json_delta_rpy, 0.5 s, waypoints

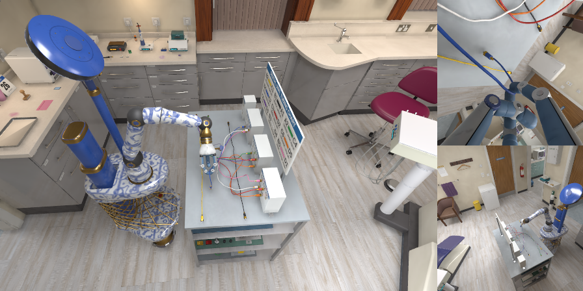R 503 -176 1050, 5 -71 -71, 6 -70 71, 13, tips 0 28 101, 7 3 146, -6 3 146. Base. Camera 496 -793 1968, 6 65 -75, 100 -7 2

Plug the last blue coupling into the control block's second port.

{"arm": {"position": {"x": 2.4, "y": -7.6, "z": -10.4}, "grip": 0.08, "thumb": {"thumb_x": 0.0, "thumb_y": -0.1, "thumb_z": 1.0}, "index": {"index_x": -1.7, "index_y": 0.0, "index_z": -0.7}, "middle": {"middle_x": 1.3, "middle_y": 0.3, "middle_z": -0.5}}, "base": {"forward": -0.1, "left": -0.2, "turn_left": 0.0}}
